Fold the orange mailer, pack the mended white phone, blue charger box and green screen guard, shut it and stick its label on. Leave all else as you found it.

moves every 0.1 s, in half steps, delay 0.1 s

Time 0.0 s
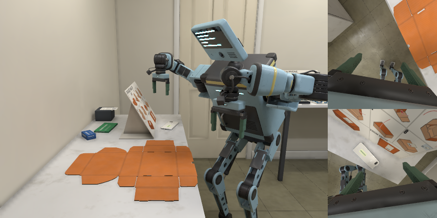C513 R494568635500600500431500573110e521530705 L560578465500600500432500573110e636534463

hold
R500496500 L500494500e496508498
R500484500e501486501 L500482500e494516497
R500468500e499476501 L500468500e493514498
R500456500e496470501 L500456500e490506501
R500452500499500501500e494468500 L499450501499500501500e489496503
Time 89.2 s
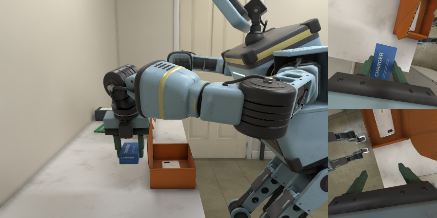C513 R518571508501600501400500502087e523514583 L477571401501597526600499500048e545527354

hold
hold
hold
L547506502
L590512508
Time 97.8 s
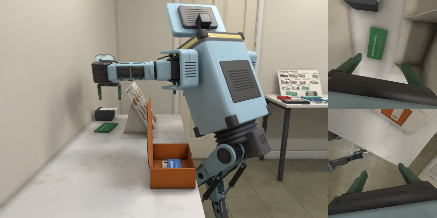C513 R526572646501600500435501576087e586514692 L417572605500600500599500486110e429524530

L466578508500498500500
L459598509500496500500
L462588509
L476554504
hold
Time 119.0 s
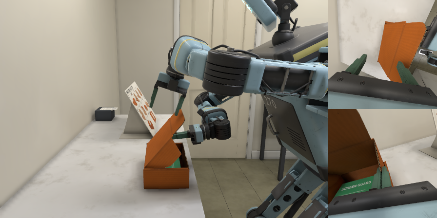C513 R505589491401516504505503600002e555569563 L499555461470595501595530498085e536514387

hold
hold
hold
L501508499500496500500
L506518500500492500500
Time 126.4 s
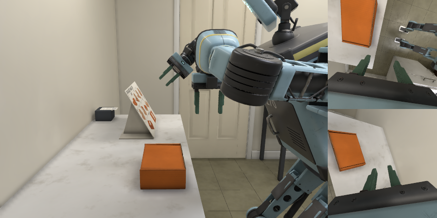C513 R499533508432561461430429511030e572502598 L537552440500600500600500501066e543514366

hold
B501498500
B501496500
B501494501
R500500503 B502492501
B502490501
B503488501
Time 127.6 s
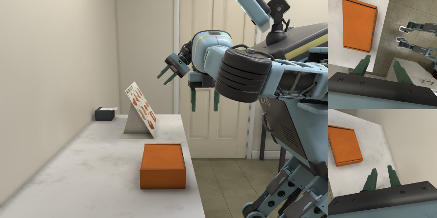C513 R497533518432561460430429511030e568502607 L535552450500600500600500501066e541514375

B505477503
B505475503
B505474503
B506473503
B507471503
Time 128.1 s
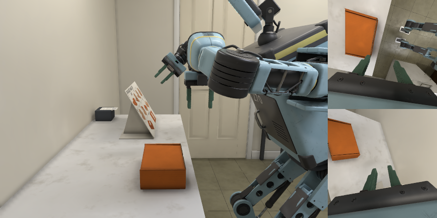C513 R493533529432561459430429510030e564502619 L532552461500600500600500502066e539514387

B507470504
B507468504
B507467504
B507466504
B508465504
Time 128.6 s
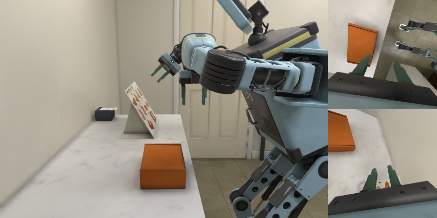C513 R488533543433561458430429509030e558502635 L528552476500600500600500504066e536514402

B508464504
B508462504
B508462505
B509461505
B509460505
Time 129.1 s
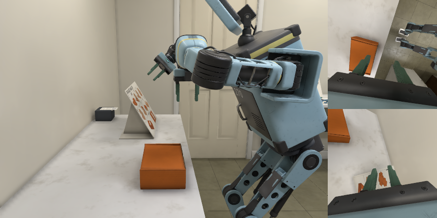C513 R483533561434561457430429508030e551502653 L523552494500600500600500505066e533514420

B509460504
B509460505
B509459505
B509459505
B509459505
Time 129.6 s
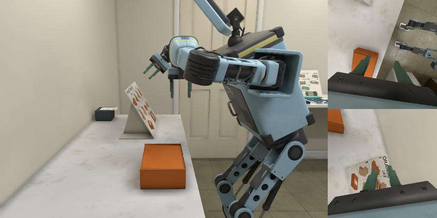C513 R476533579434561456430429507030e542502673 L518552514500600500600500507066e529514440

B509458505
B509458505
B509459504
B509459505
B509460505
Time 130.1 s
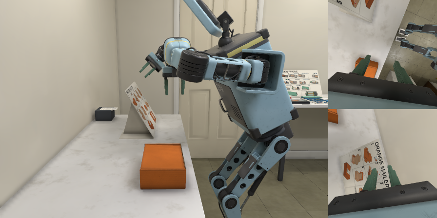C513 R468533599435561455430429505030e533502694 L512552534500600500600500509066e524514460

B509460505
B508460504
B508461504
B508461505
B509463505
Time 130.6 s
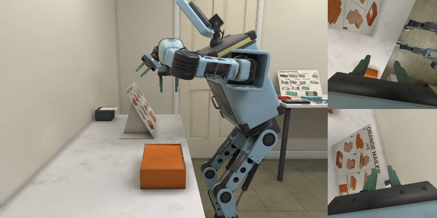C513 R461533617436561454429429504030e524502713 L505552553500600500599500511066e519514480

B508464504
B508464504
B508465504
B507466504
B507467504
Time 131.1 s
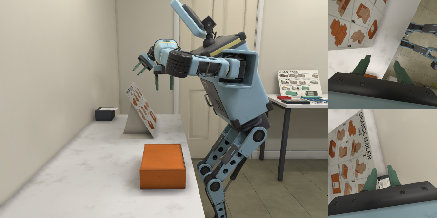C513 R454533634437561453429429503030e515502731 L499552571500600500599500512066e514514497

B507469504
B506471503
B506472503
B506473503
B506475503
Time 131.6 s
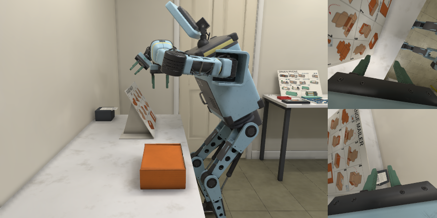C513 R448533648437561452429429502030e508502746 L494552585500600500599500514066e510514512

B505477503
B505478503
B504480503
B504482502
B503484502
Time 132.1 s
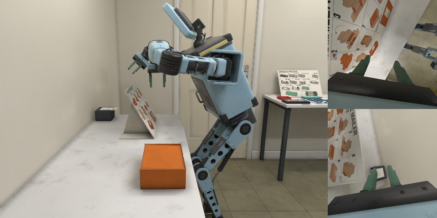C513 R443533658438561451429429501030e502502757 L490552596500600500599500515066e506514523

B503485501
B503487501
B503489501
B502491502
B501493501
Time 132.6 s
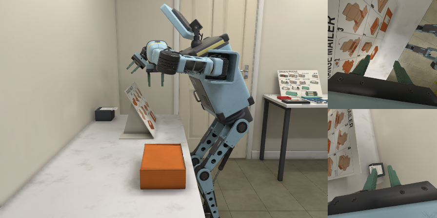C513 R440533665438561451429429501030e499502764 L487552603500600500599500515066e504514530

B501495500
hold
hold
hold
hold
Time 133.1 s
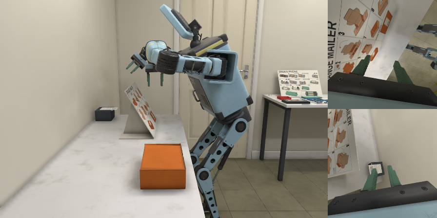C513 R439533667438561451429429501030e498502766 L487552605500600500599500515066e503514532

hold
hold
hold
R489548500
R477598500
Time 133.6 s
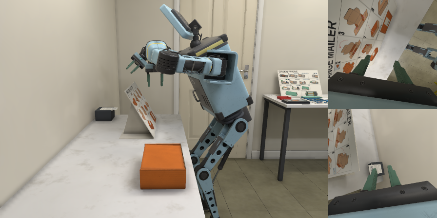C513 R439533667438561451429429501030e498502766 L487552605500600500599500515066e503514532

R472622502
R472620502e480548494
R475618499e480548488
R476618495500498500500e476554481
R478616485e472558474
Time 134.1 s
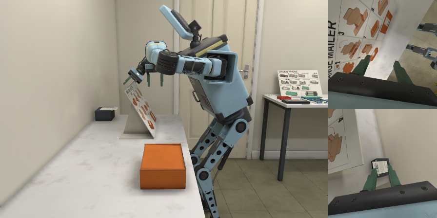C513 R432562667438561451429429501030e493515764 L487552605500600500599500515066e503515532

R481612477500498500500e470560468
R490568481
R497522491
hold
hold
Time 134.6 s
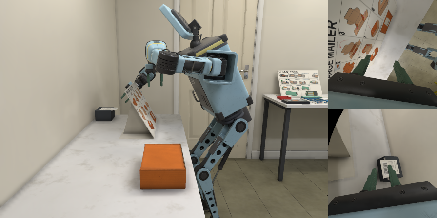C513 R428583663438561450430429500030e487526758 L486552605500600500599500515066e503514532

R490522493500500517500e503548497
R482544484499502534500e506592489
R481556483499504542500e509608480
R473548484499504542500e509592478
R461538491498502535500e505570476
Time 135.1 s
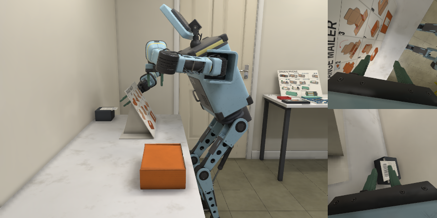C513 R425591661427548451445417500030e488541756 L487552605500600500599500515066e504514532

R452524496498500527494e502546479
R462516501500500514500
R477506502500500506471
R490502501
hold
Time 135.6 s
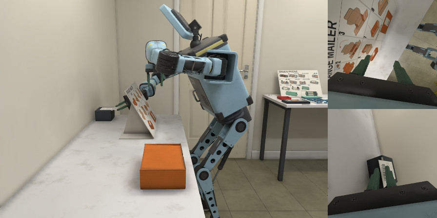C513 R415597660419532452463407501017e488552751 L487552605500600500599500515066e503514532

hold
hold
hold
hold
R507506507
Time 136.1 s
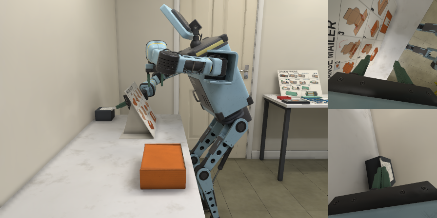C513 R415595660418530452465406501000e488552751 L487552605500600500599500515066e503514532

R517498514
R532488522500500492500
R543472528500502489500
R528446520500502489500
R514430509500500489500
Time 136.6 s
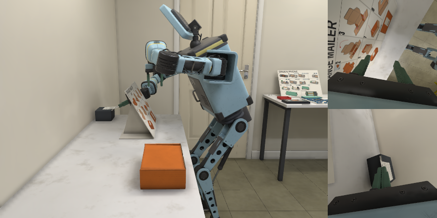C513 R420592663419534452461408501000e491548756 L487552605500600500599500515066e503514532

R518408513e506432530
R534390520e518428539
R542382521e525432540
R544382511500502500500
R536382491501512501500
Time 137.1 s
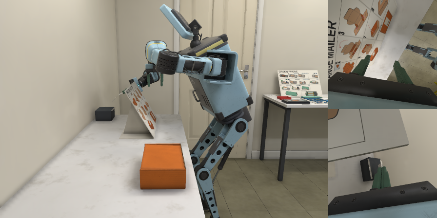C513 R428567668421538452456410501000e494532765 L487552605500600500599500515066e503514532

R526388469503522506500e457450461
R512394447503534509500e418434406
R501404432501544513500e401432365
R496408421501540513500e413438348
R495412419501530510500e439442362
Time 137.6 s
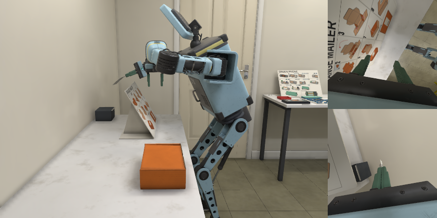C513 R434539659410533472463408509000e481516750 L487552605500600500599500515066e503514532

R497442445e469464407
R499478479500506500500
hold
hold
hold
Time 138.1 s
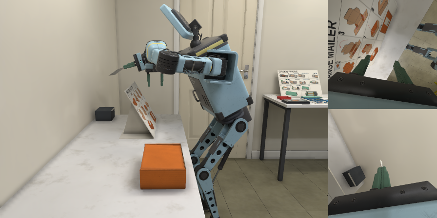C513 R433526648406530486468406513000e473508730 L487552605500600500599500515066e504514532

hold
hold
R499500499
hold
hold
